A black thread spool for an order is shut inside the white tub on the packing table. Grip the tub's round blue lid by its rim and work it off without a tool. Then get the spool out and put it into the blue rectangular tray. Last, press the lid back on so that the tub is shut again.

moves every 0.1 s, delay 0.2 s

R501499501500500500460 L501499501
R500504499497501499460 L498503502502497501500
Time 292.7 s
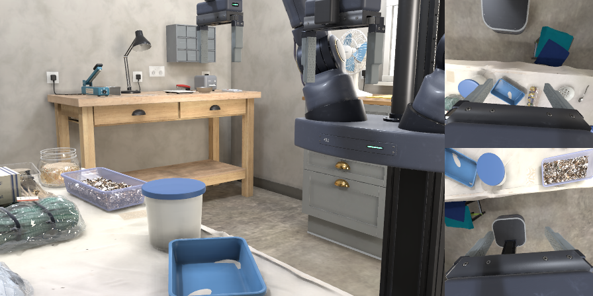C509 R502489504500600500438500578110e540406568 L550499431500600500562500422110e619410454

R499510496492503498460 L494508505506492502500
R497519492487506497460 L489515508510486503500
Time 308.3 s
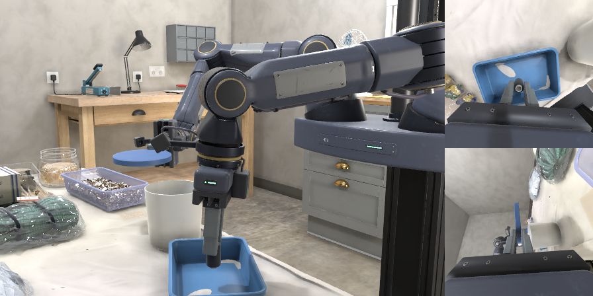C509 R466537487484502401501600502009e494485602 L500560409492600501516500599020e581489424

R529504468499499500500 L500509501
R524503474499499500500 L500506500
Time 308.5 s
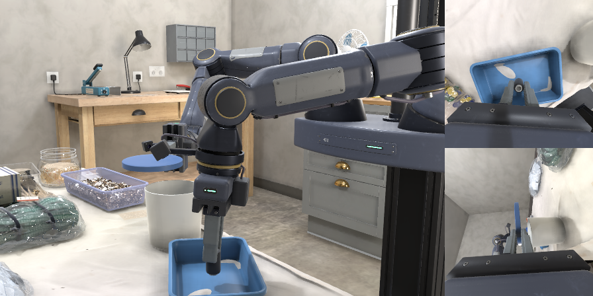C509 R473539479484502401501600502009e494491600 L500563409492600501516500599020e581490425

R517502481 L501504500500500501513
R510500490
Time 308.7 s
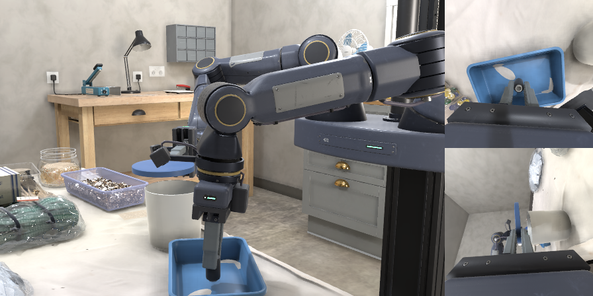C509 R479540473484501401501600501009e493498597 L500565409492600501516500599020e580491425

R505499496 L502501501
hold
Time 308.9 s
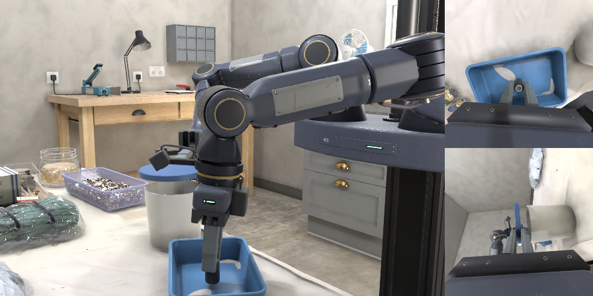C509 R482540469484501401501600500009e493502595 L500566408491600501516500599020e580492425

hold
hold
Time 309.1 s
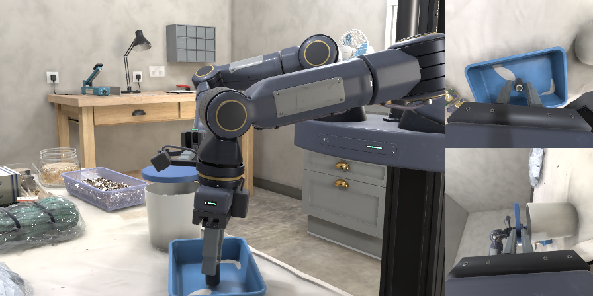C509 R483540467484501401501600501009e494503594 L500567409491600501516500599033e581492425

R501504502 L501487500
R502508504 L502474500
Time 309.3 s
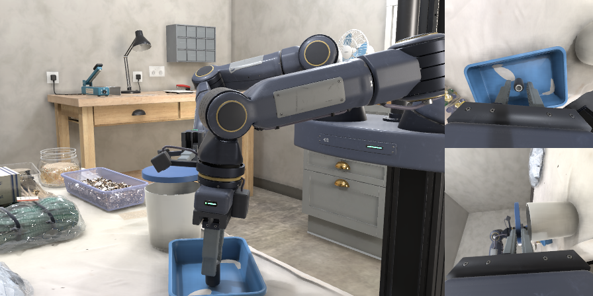C509 R484540467484501401501600501009e493503594 L500567409491600501516500599033e581492425

R502510503 L503461500500500500500e504484495
R501508501 L504455501
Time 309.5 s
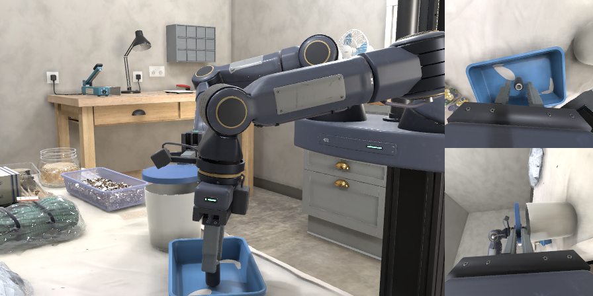C509 R483542468484501401501600501009e494503594 L500564408491600501516500599033e581491425

R501507499 L500449507
R501506498 L496451516
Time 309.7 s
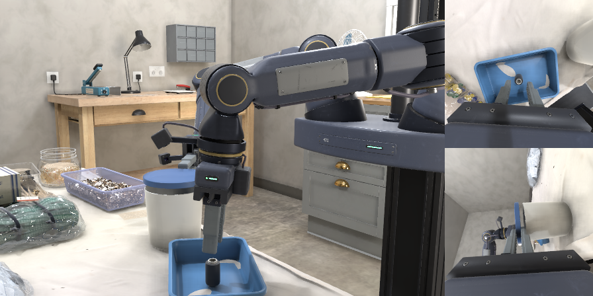C509 R484544468484501401501600501009e494504595 L501556409491600501516500599033e582488423

R501507499 L489465530
R501507499 L483479541
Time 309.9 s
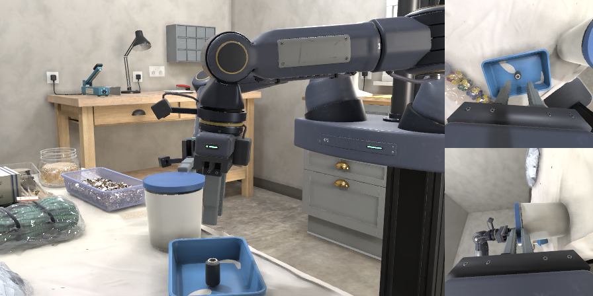C509 R484545468484501401501600500009e494505594 L500545410491600501516500599033e583483423

L479490549
R500501499 L478494549500500501500
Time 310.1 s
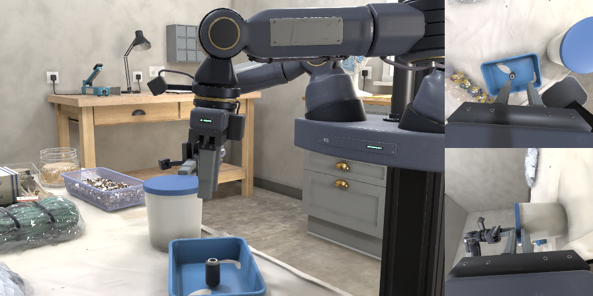C509 R484547468484501401501600500009e494506593 L497539417491600501516500599033e582478424

R500500499 L478496550
L479496548
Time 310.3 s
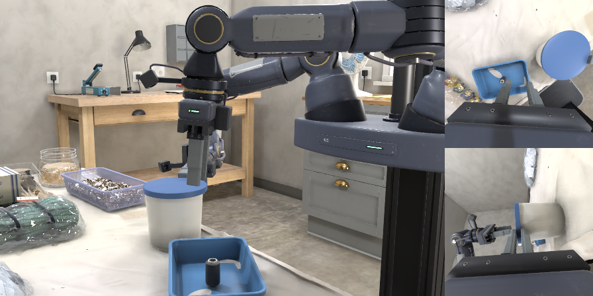C509 R484548468484501401501600500009e494506593 L493537427491600501516500599033e578477428

R501500499 L479497547
L480501543501500501500
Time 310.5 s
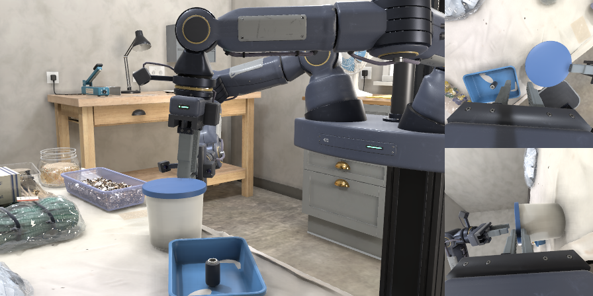C509 R484548467484500401501600500009e494507592 L488537437490600501516501599033e573476432

L485511533
L491519520
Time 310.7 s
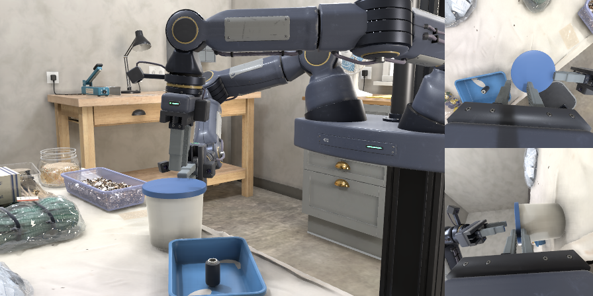C509 R484548467484500401501600500009e494507592 L483536447490600501516500599033e568476438

L496520509
L499518504
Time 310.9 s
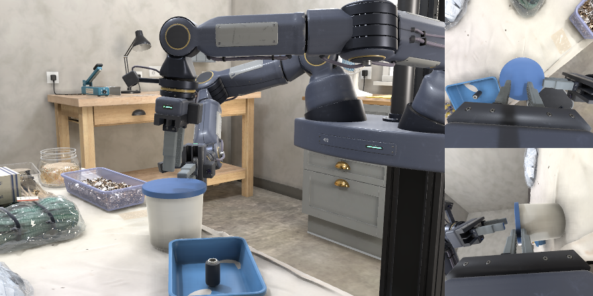C509 R484548467484500401501600500009e494507592 L480539453490599502516500599033e565477443

L500514500
L501513500
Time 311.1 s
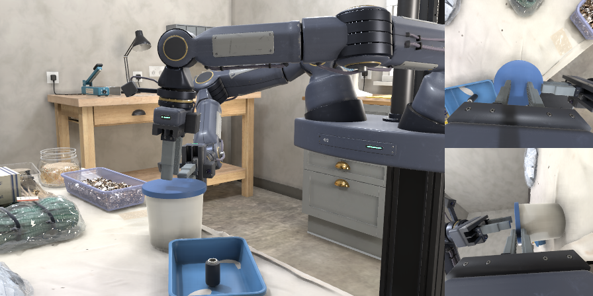C509 R483548467484500401501600500009e494507592 L479543454490599502516500599033e563480444

L501510499
L501512500
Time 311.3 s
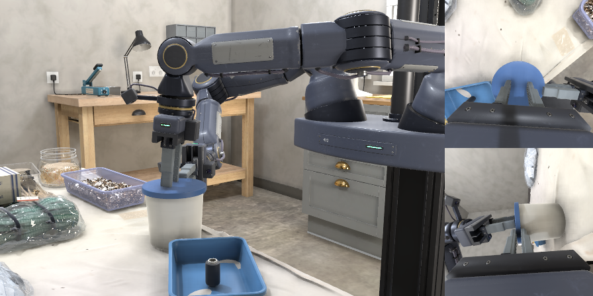C509 R483548467484500401501600500009e494507592 L479546454490599502516500599033e563482445

R501499500 L501513500
hold
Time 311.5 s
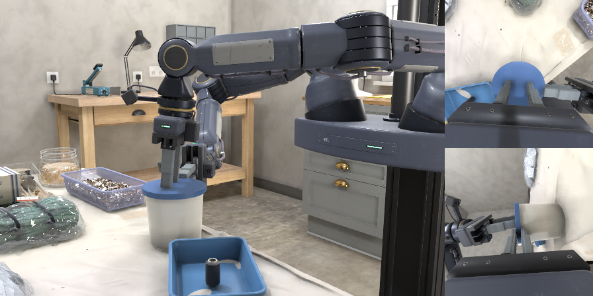C509 R483548467484501401501600501009e494507592 L479547454489599502516500599033e563482445

hold
L502501499
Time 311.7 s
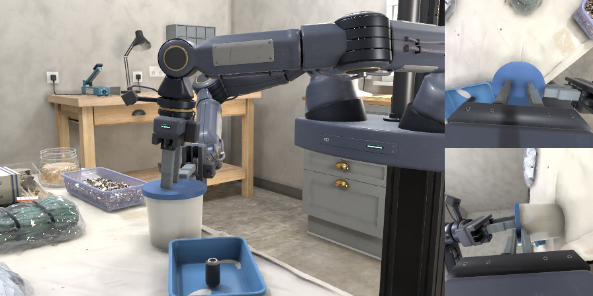C509 R484548467484501401501600500009e494507592 L479547454490599502516500599033e563482445

L504490499500500500537
R501496500 L511475498
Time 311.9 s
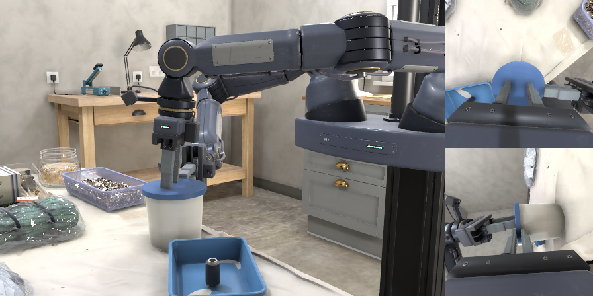C509 R484548467484501401501600500009e494507592 L479547454490599502516500599033e563482445

R502493500 L518462498
R502490500 L524460496
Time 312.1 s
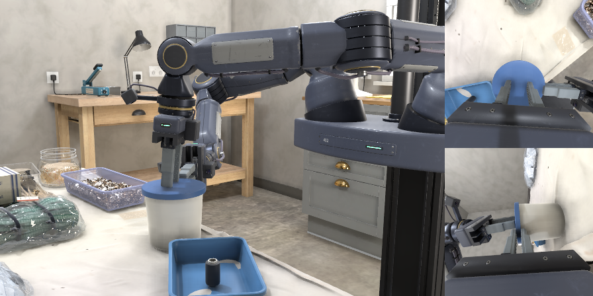C509 R483548467485500401501600500009e494507592 L480545454490600502516500599033e563482445

R501492500 L526463496
R501495500 L523470496
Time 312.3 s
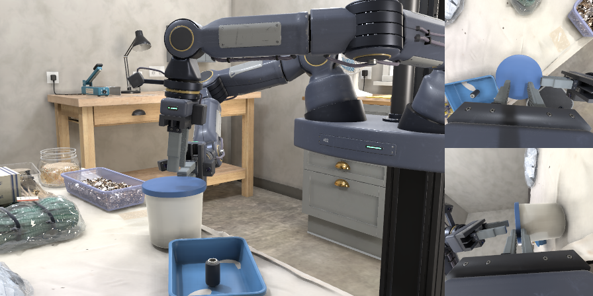C509 R484546467484501401501600501009e494506592 L484536454490599502516500599043e566477440

L518478497
L511487499
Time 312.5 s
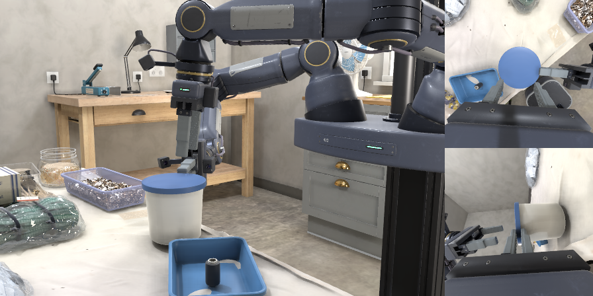C509 R483545467484501401501600501009e494505593 L489529453489599502516500599070e571472436

L505495500500500500500
hold
